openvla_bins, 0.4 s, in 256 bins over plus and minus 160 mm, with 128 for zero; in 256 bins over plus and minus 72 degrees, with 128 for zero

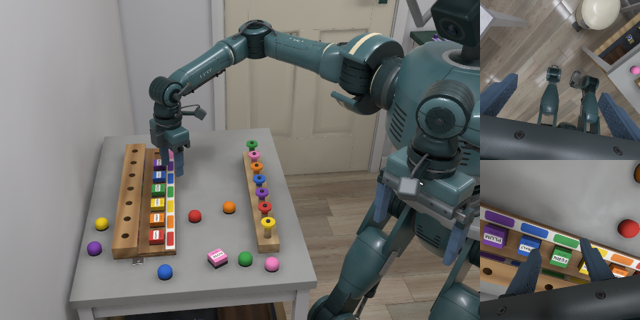R -173 15 1305, 0 84 54, 64 42 -65, 53. L 259 109 759, 0 83 55, -64 -43 64, 110. Base. Camera 819, 0 -83 -55

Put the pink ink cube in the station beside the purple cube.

167 167 61 128 79 96 123 128 128 128 128 128 128 255 128 128 128
